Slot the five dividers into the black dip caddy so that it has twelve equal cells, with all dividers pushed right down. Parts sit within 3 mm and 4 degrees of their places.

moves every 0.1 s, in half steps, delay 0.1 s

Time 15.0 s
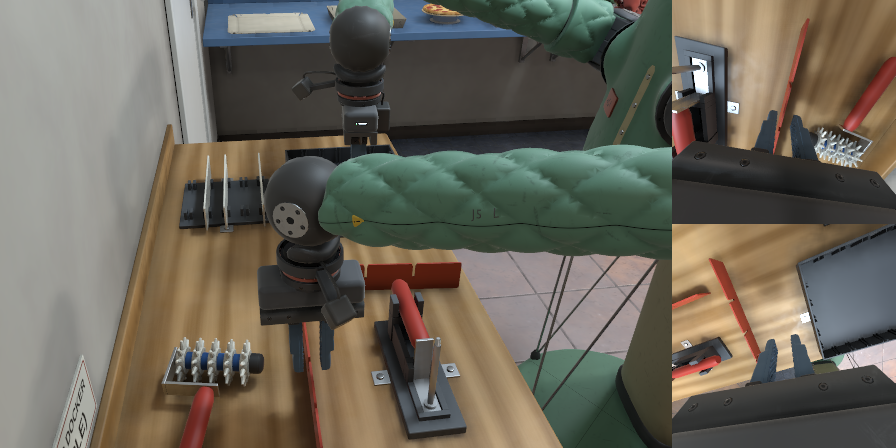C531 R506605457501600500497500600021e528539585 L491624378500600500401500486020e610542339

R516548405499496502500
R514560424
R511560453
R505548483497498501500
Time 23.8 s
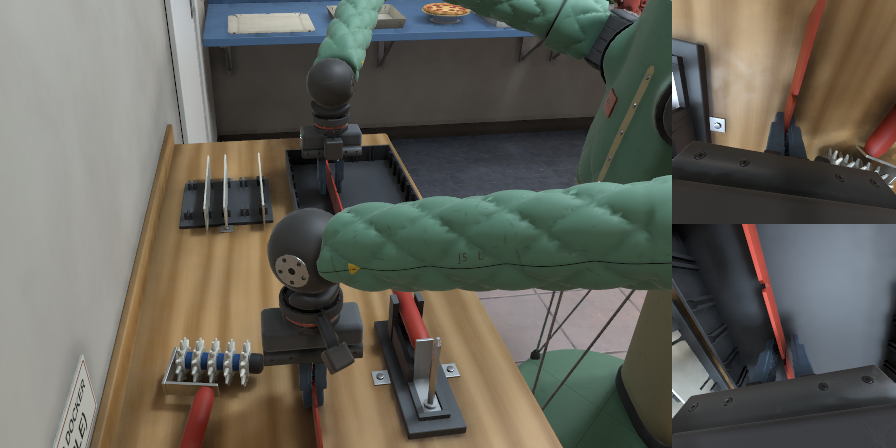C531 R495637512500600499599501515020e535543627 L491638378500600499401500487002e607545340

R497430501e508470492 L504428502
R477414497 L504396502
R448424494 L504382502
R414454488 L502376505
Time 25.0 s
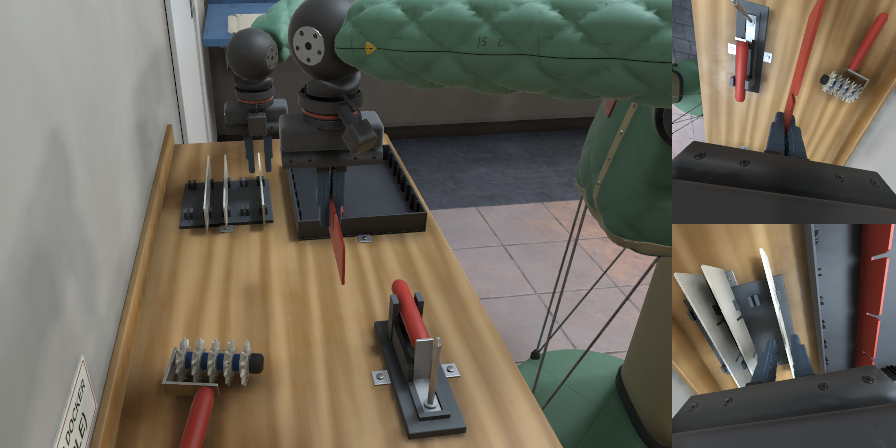C531 R462623507500600500599500515020e530543612 L497590407500600499401500487002e609524347

L523500622503498499500
L525500623
R504498502 L524500625
L526502625
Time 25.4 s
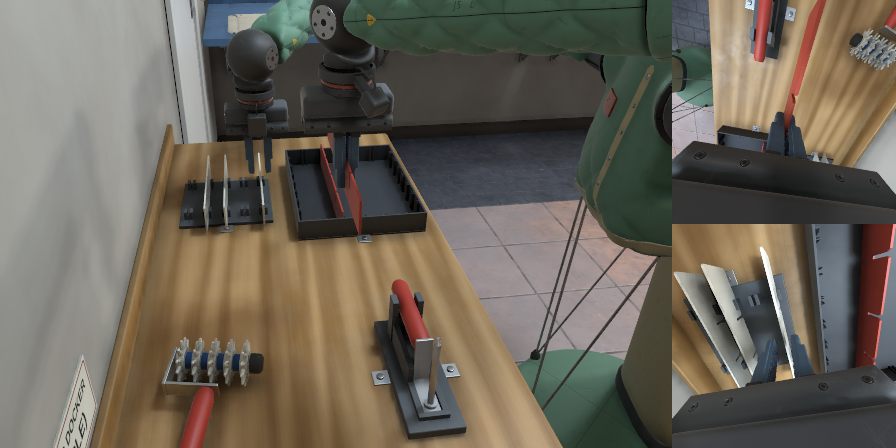C531 R462623507500600500599500515020e530543612 L501591433500600500401500486002e602515355

L526508625504500502500
L523516622
L523526618
L522538613e422494563
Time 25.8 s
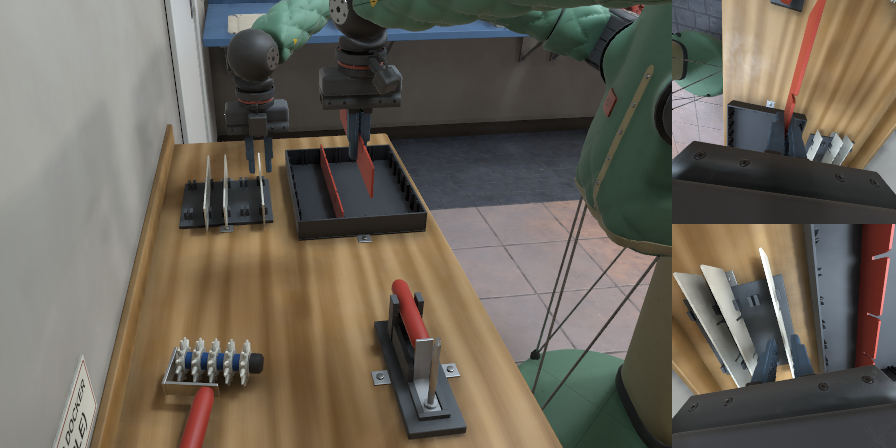C531 R462623507500600500599500515020e530543612 L506594459500600501401500486002e592505368

L522548613503500499500e411520554
L521558611e408520559
L521562606
L521564602502500501500
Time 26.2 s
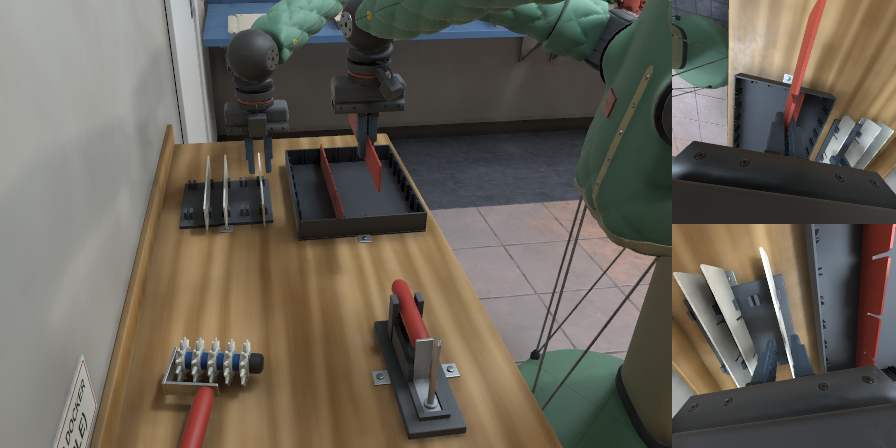C531 R462623507500600500599500515020e530543611 L510605483501600501401501486002e576504381

L521564600e409540562
L520560588e404582534
L515558569504500502500e419574529
L510550545e444544531
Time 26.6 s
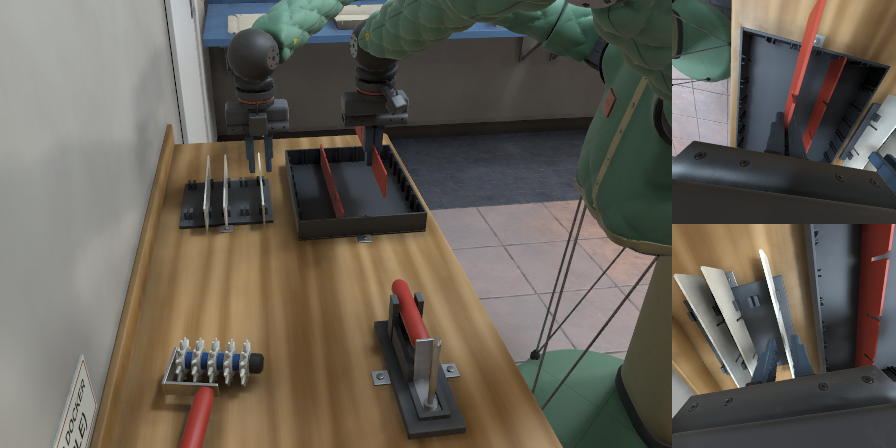C531 R462623507500600500599500515020e530543611 L514618503500600502401500486002e560509394

L506534526e462530523
L504516510
hold
hold
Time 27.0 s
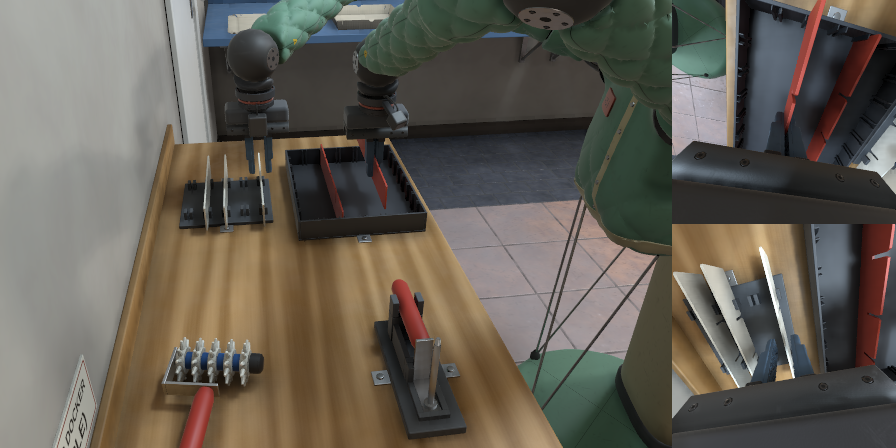C531 R462623507500600500599500515020e530543611 L515625507500600503401500486002e552515398

hold
hold
hold
hold
L501498503
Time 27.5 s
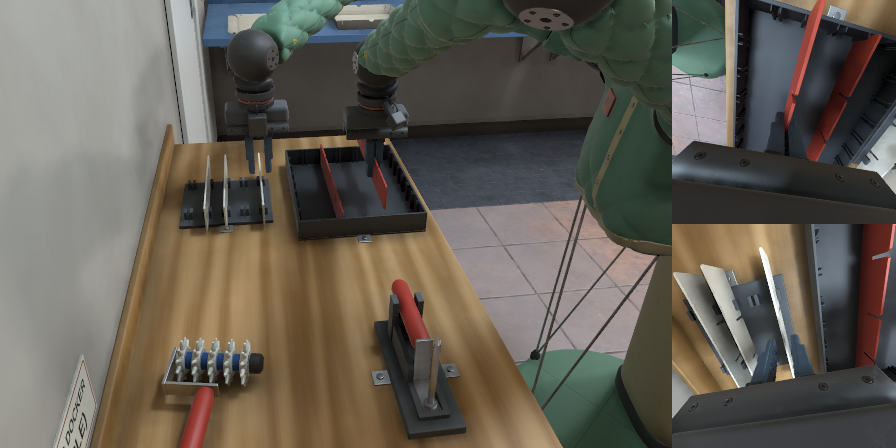C531 R462623507500600500599500515020e530543611 L515625507500600503401500486002e552515398

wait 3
L501500503500498500500
L499504502e486522503
L499508502e484524502
L502512501e483522504
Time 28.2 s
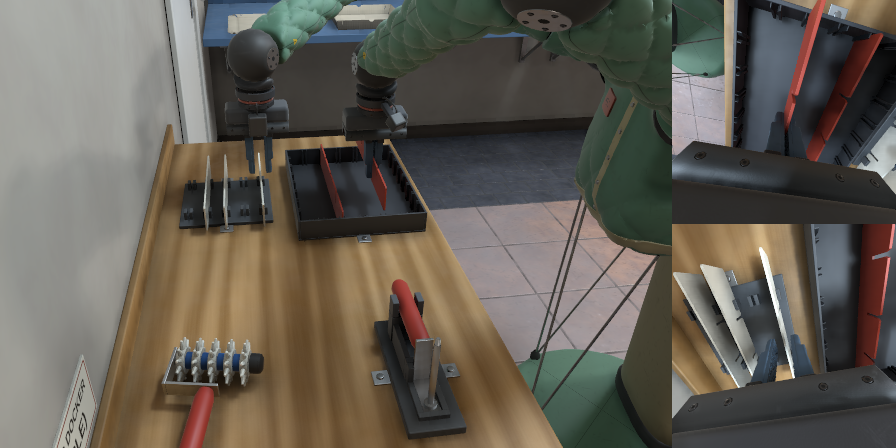C531 R462623507500600500599500515020e530543611 L515626507500600503401500485002e552516398

L503508499
L503504497498500499500
L503502499496500498500e485522505
L502506501494500500500e478532506
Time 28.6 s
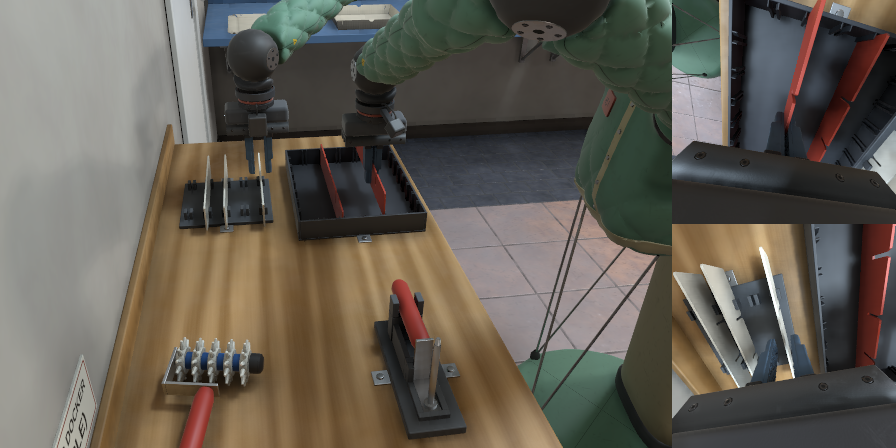C531 R462623507500600500599500515020e530543611 L514629507500600503401500485002e551517398

L501516503e474538505
L503526503498500499500e474536505
L504534502e474538505
L502536501e475536509
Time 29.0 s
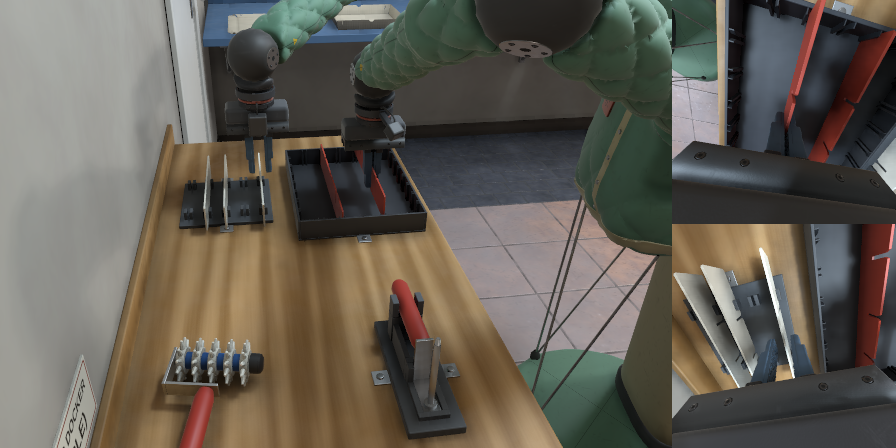C531 R462623507500600500599500515020e530543611 L514632507500600500401500485002e548522398

L503532503e477534508
L504522502
L503512499
hold
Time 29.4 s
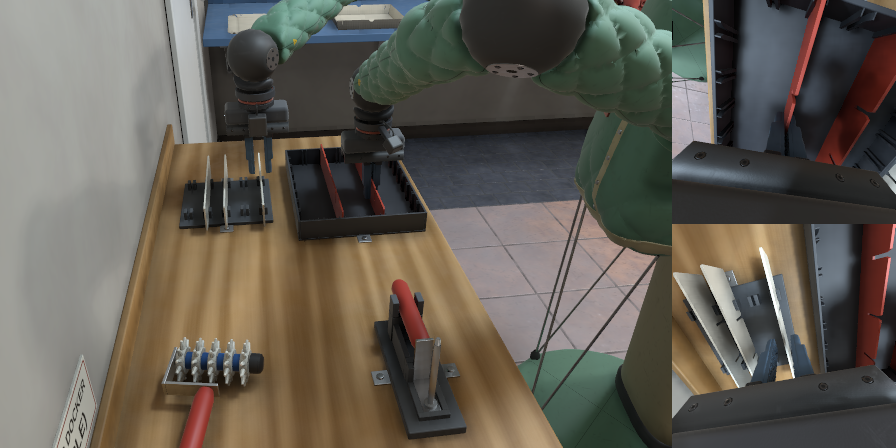C531 R462623507500600500599500515020e530543611 L514637507500600500401500485002e545526398

hold
hold
R499526502
R499552502 L504508502500500500511
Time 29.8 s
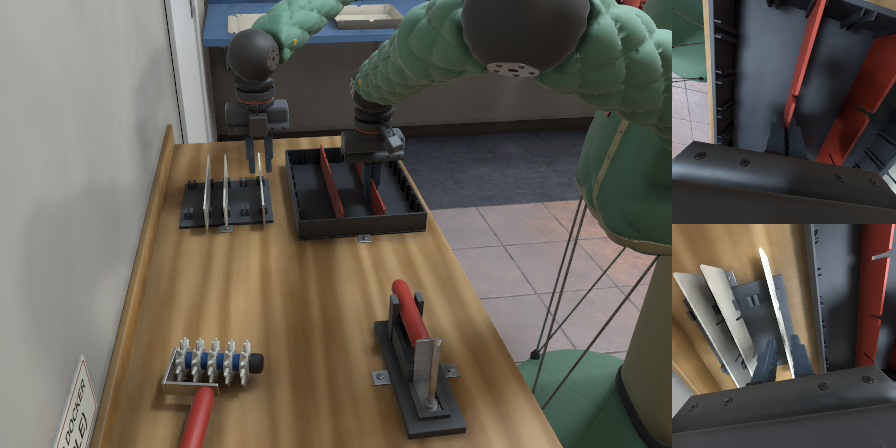C531 R462623507500600500599500515020e530543611 L514637507500600500401500485002e545526398

R501560503 L504504502
R502546501500500500480 L504500502500500500516
R504526502 L503490503
R504504502
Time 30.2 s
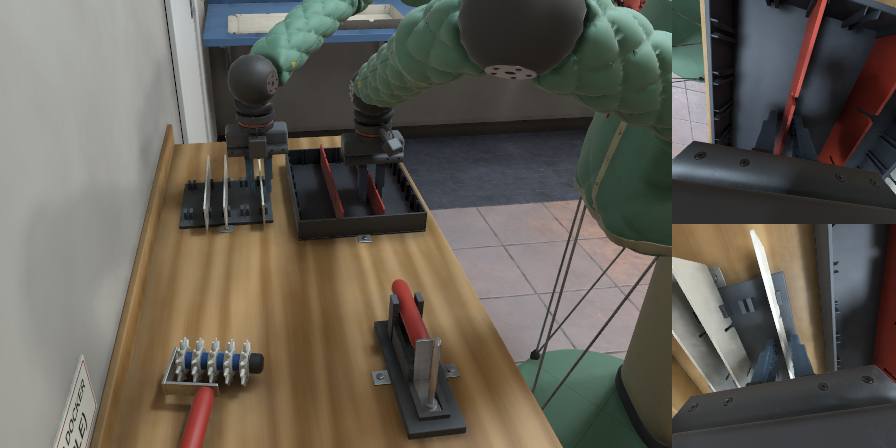C531 R461635507500600500599499515020e528549611 L514638507501600500401501485019e545527398

R504496502
hold
hold
hold
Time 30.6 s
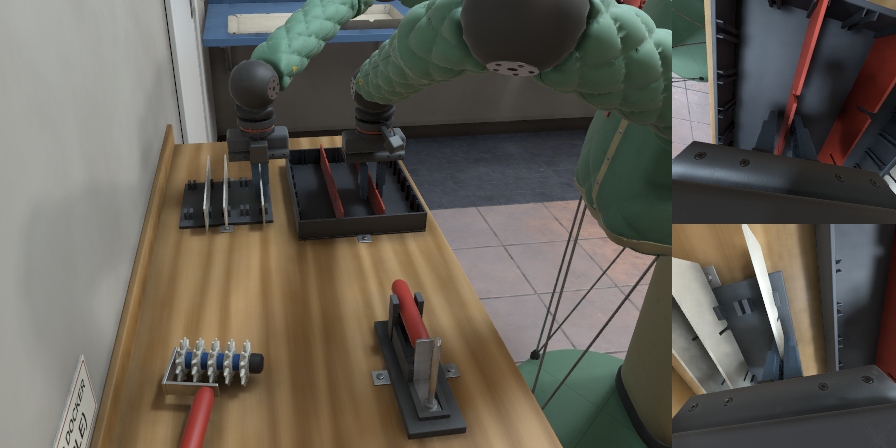C531 R462636507500600500599500515002e528550611 L515637507500600500401500485019e545526398

L502498501
hold
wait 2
L501462503
R501492503 L503424499e518482488
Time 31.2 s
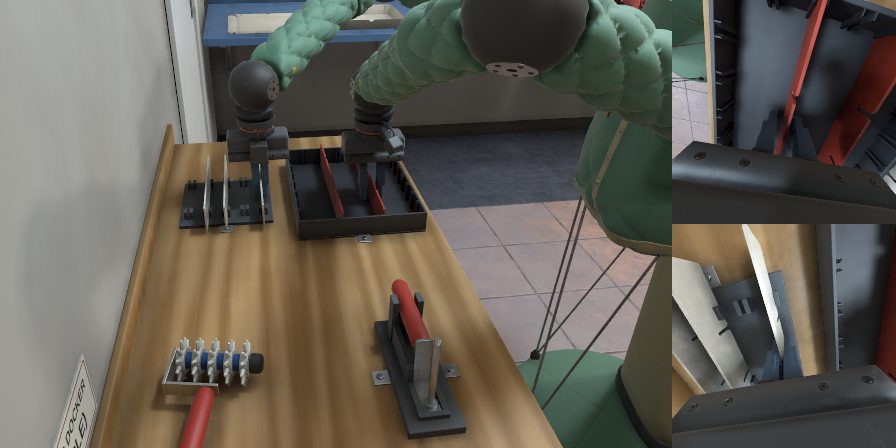C531 R462637507500600500599499515002e528550611 L515638507500600500401500485019e545526398

R501464503 L505396487e534474471
R504434500499498502500 L511394468e544476457
R519424497499486502500 L518408436e558486433
R535434493500470500500 L524434406e569506412
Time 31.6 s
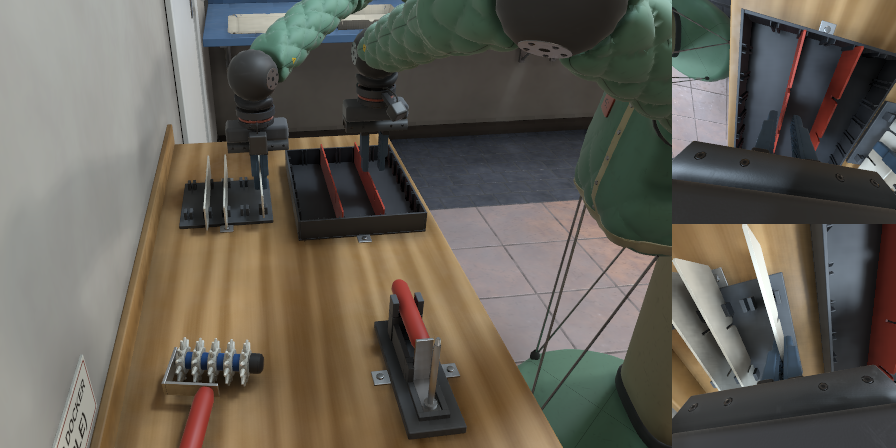C531 R462630507500600500599500516002e529546611 L515618504500600500401500485019e554519392

R550458488500456500500 L524452391e575522403
R562482487502444501500 L525460383e580530401
R566496486502440501500 L525466387e579536407
R568498487502440501500 L527464388e584544411
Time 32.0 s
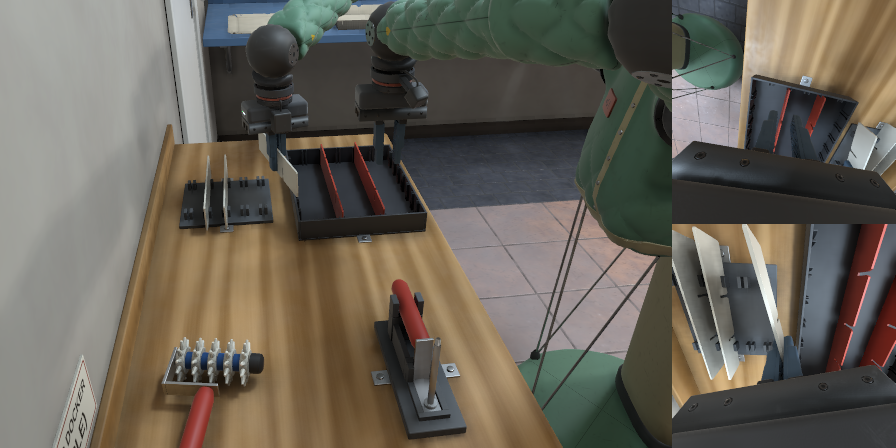C531 R472621504499600501589501545002e531542614 L520607481500600500401500485019e573521370

R566498486502442501500 L527464392e583548420
R566496486500440500500 L525468398e577550430
R567496484500440500500 L519474417
R564498485500440500500 L513480443
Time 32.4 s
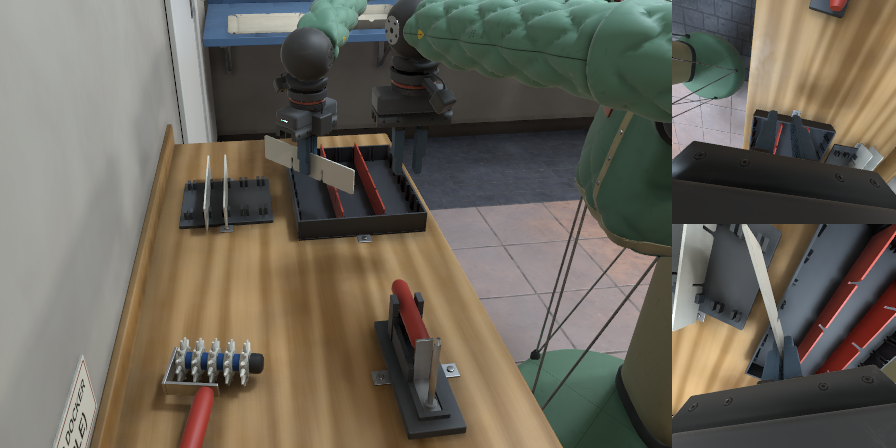C531 R486621501498600501560501580002e532542617 L526600457500600501401500485019e593531351

R559498488502442501500e496510494 L507490473
R555498488502442501500e496508494
R548500488499440502500e494514493
R541502491499444502500e493516495
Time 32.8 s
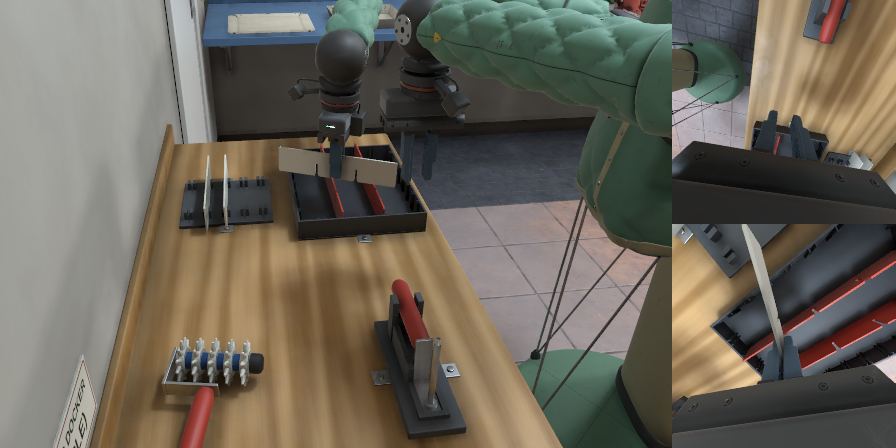C531 R499621497496600501518500598002e532542618 L527598448500600500401500485019e600535346

R533506494500460500500
R526506495500476500500
R514504497
hold
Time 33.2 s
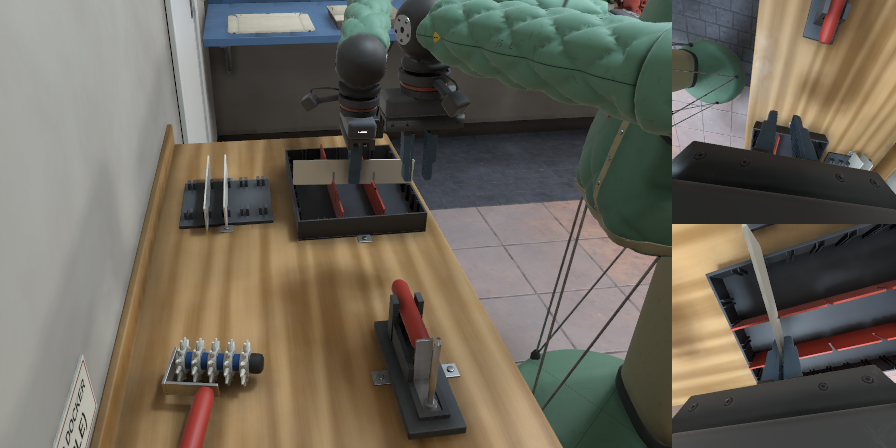C531 R506623495496600499486500599002e531544618 L527598448500600500401500485019e600535346

R502496501500500500500
hold
R503498503
R503510503
R504522502
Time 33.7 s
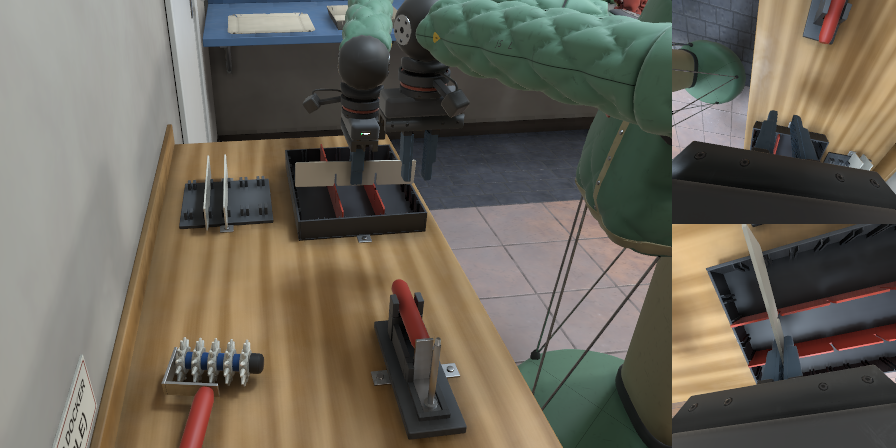C531 R506623495496600499485500599002e531544618 L527598448501600500401500485019e600535346

R504522502
R503516503 L502496501
R506510502
R507504503
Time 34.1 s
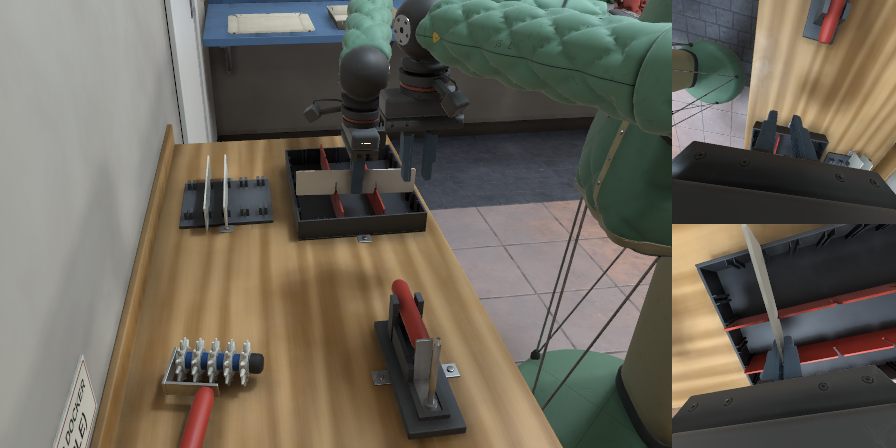C531 R507628495496600499485500599002e530547618 L527598448501600500401500485019e600535346

R506508502502500496500
R504512502501500492500
R502522501
R501530503
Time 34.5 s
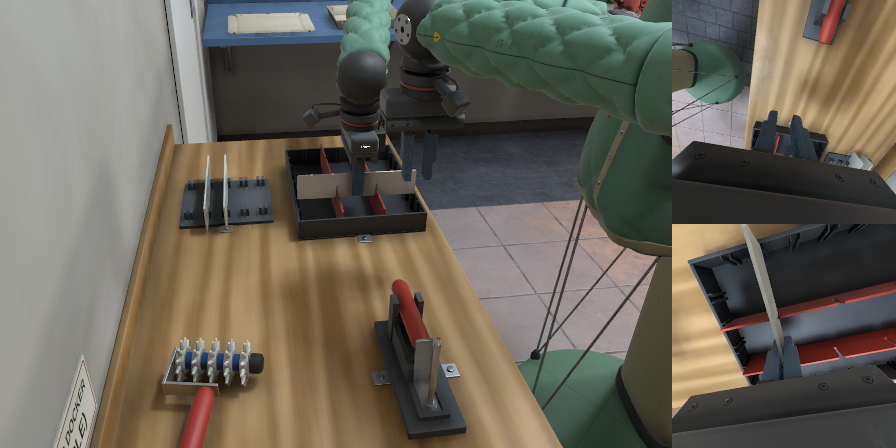C531 R507629495500600500485500599002e530549617 L527597448500600500401500485019e600535346

R503536503 L503496503
R503534503
R502532501
R502524501e494516489
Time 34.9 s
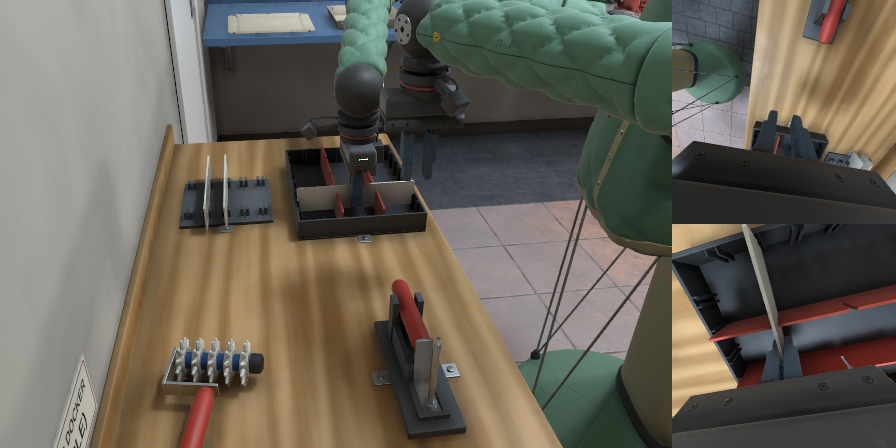C531 R507636495500600500485500599002e529553617 L527597448500600500401500485019e600535346

R503512503e496508490
hold
R503508503
hold
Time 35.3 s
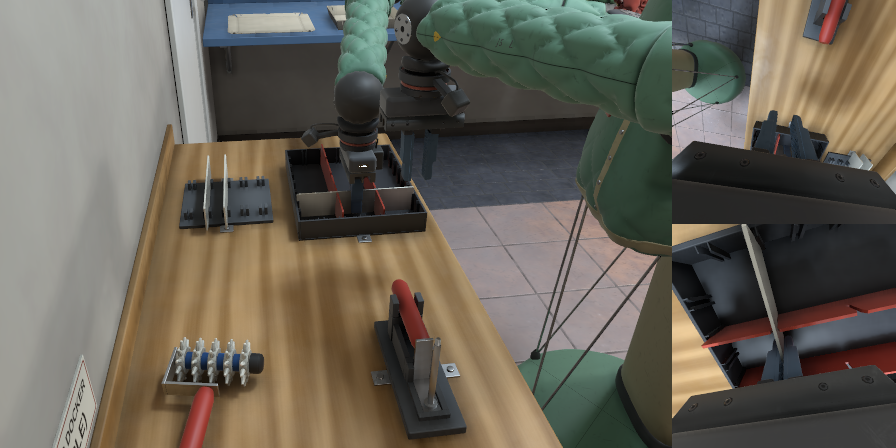C531 R507638495500600500485500599002e528553616 L527597448500600500401500485019e600535346

R503508503500500500511
R503504503
R503498503500500500518
R502494501
R502486501
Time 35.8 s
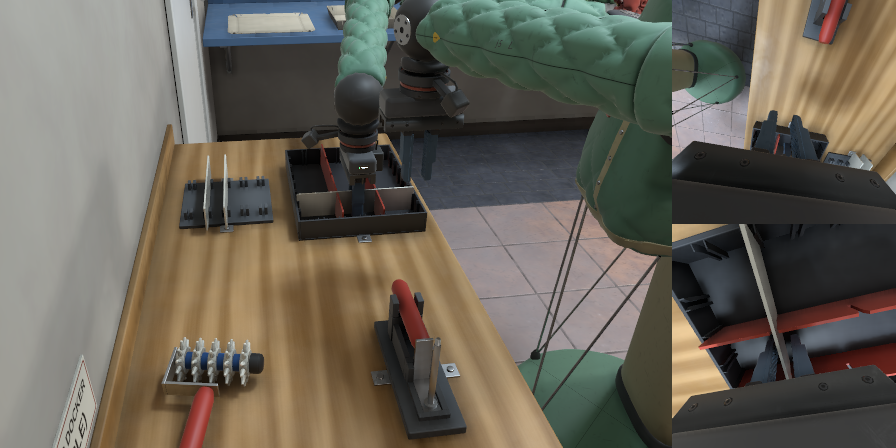C531 R507638495500600500485500599020e528553616 L527598448501600500401501485019e600535346

R504462502500506500500
R498432504500516500500
R481420505500534500500
R459426509500550500500e509464495
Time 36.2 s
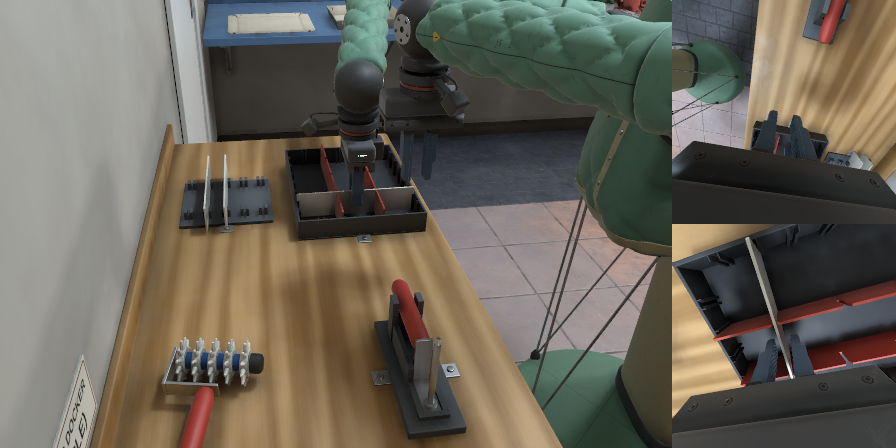C531 R507630495500600500490500600020e529549617 L527597448500600500401500485019e600535346

R430452512500558500500e503480488
R407478516500562500500e495500481
R400496517500560500500e491510475
R397496518499562502500e490510472
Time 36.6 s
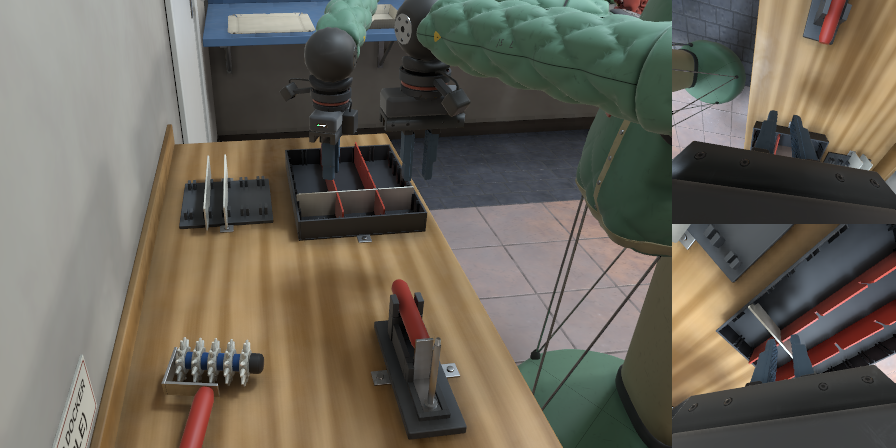C531 R492620497500600500531500595020e531544616 L527597448500600500401500485019e600535346

R400496517499560502500e488514467
R400496517499560502500e486514460
R400498517500560500500
R400498517500560500500
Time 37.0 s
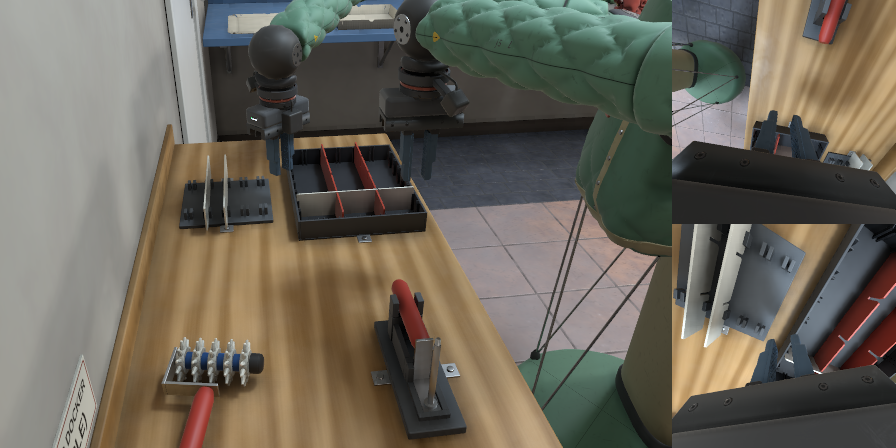C531 R470620501500600500571500571020e529544611 L527597448500600500401500485019e600535346

R410504515499560502500
R423508514501558503500
R444512509501550503500
R469514507499538502500
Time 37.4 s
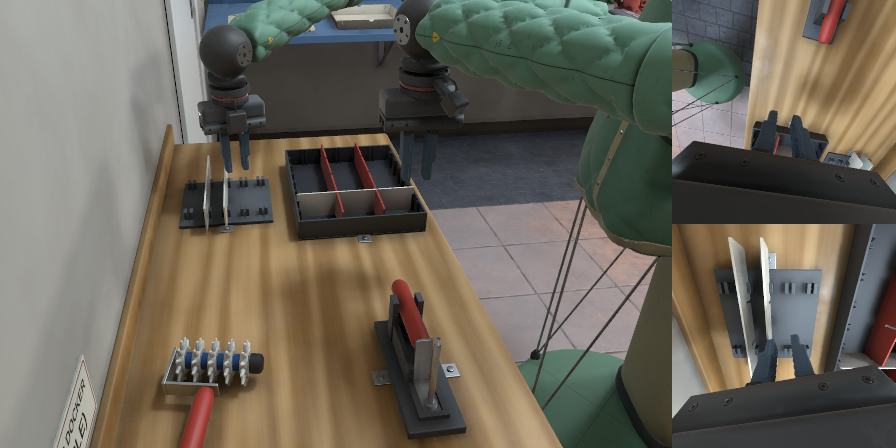C531 R449621504501600500595499533020e527547603 L527598448501600500401500485019e600535346

R490508504499520502500
hold
R502496501
hold
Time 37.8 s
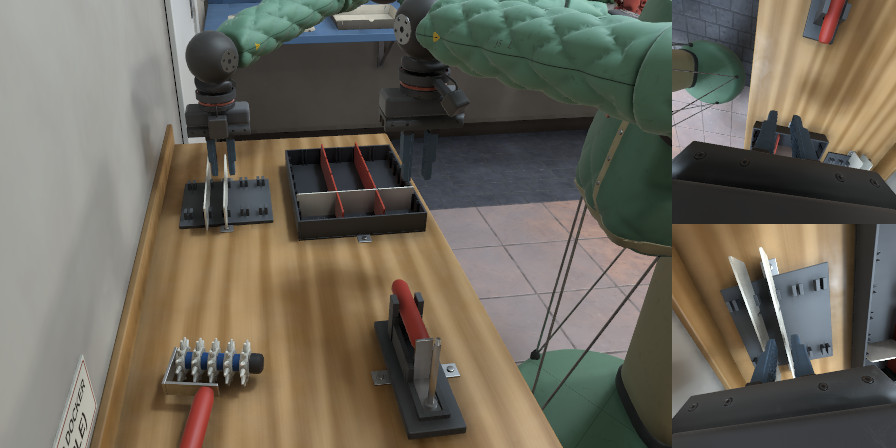C531 R445624504500600500599500515020e526549601 L527597449500600500401500485019e600535346

R502498501500500500500
hold
R503512503
R503536503e491528481
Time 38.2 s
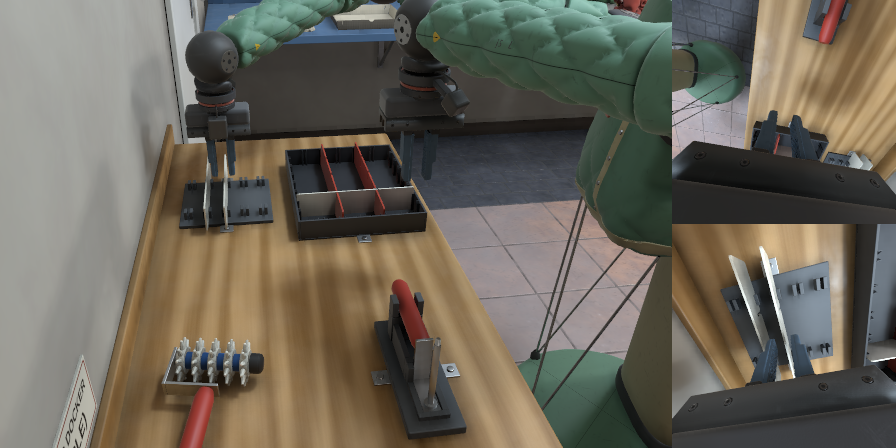C531 R445624504500600500599500515020e526549601 L527597448501600500401500485019e600535346

R504552502
R504552500
R504540502500500500480
R503518503
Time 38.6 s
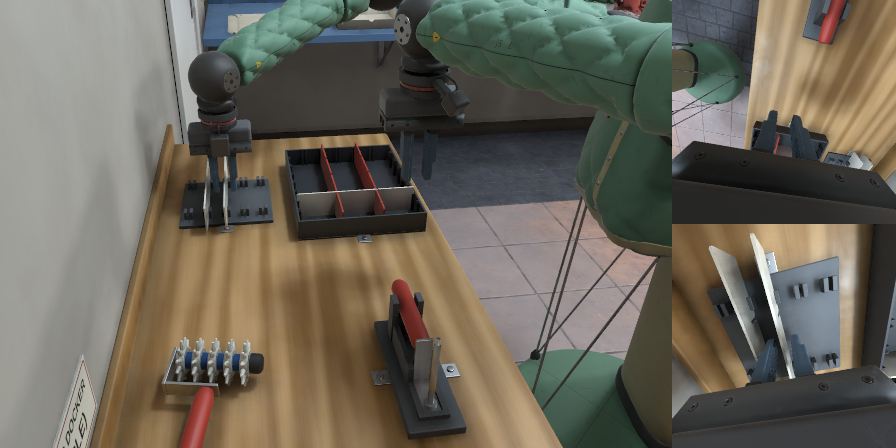C531 R445634504500600500599500515020e525553600 L527597448501600500401500485019e600535346

R501502503
hold
hold
hold
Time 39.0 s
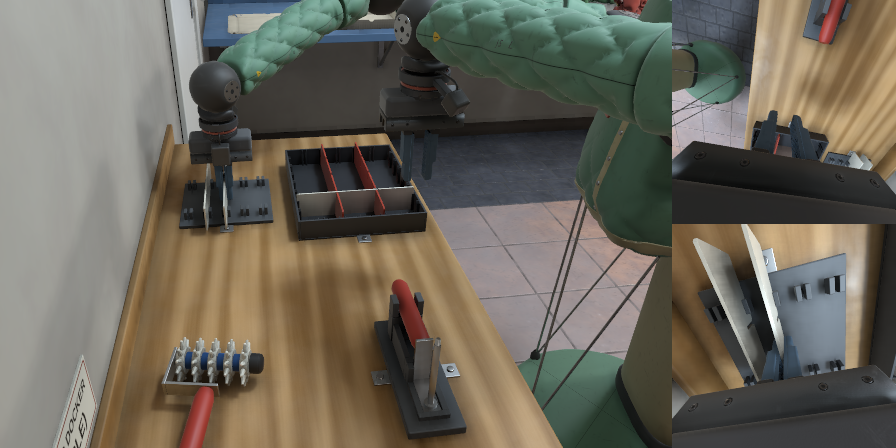C531 R445637504500600500599500515002e525555600 L527597448500600500401500485019e600535346

hold
hold
R504466502
R507434503500498500500
R524420505500486500500
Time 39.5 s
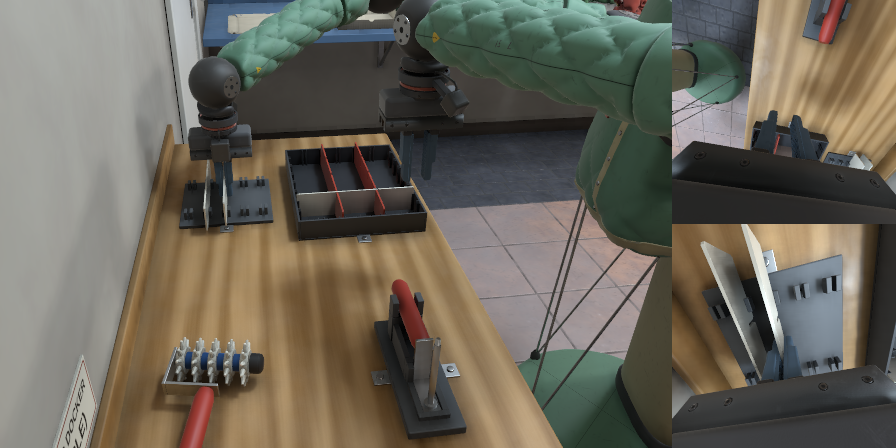C531 R445632504500600500599500515002e525554600 L527598448501600500401501485019e600535346

R546430508500470500500
R566458512502456501500e510478528
R578484515502446501500e510486534
R583496515500440500500
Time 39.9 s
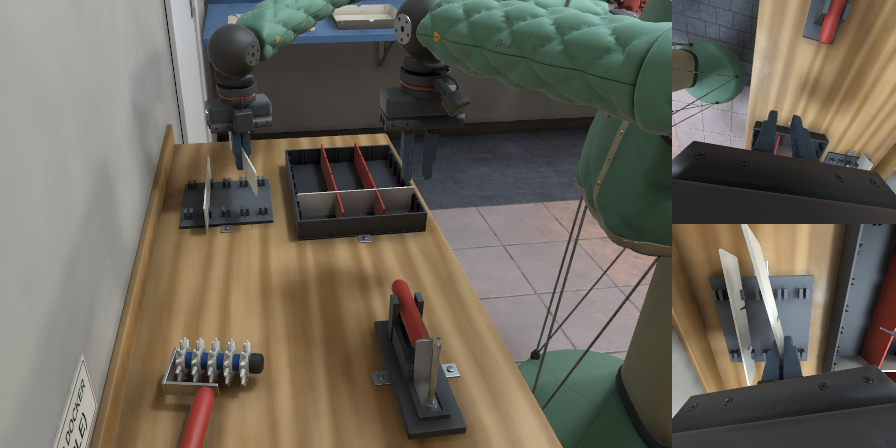C531 R456621506499600501592500540002e528545607 L527597449500600500401500485019e600535346

R585498515500440500500
R589498515502440501500
R587496514502440501500
R587498514503438499500
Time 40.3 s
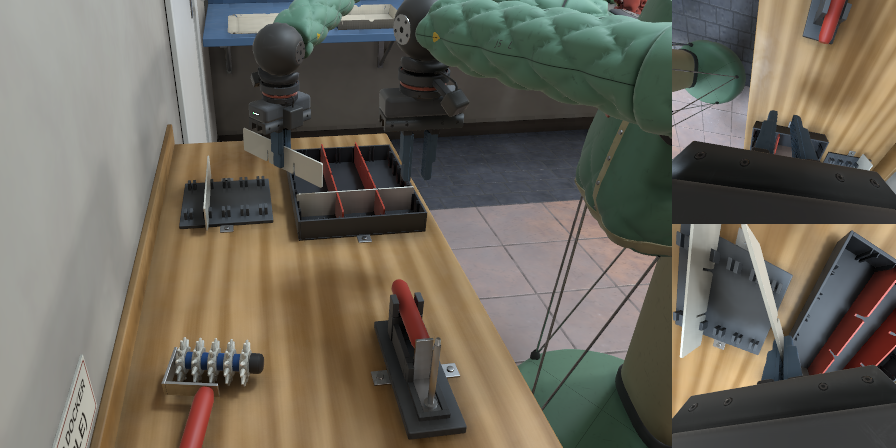C531 R474621509498600501565501576002e532543619 L527597449501600500401501485019e600535346

R587498514502440501500e509506532
R583498513500440500500e509504530
R579498513500440500500
R567500510500442500500
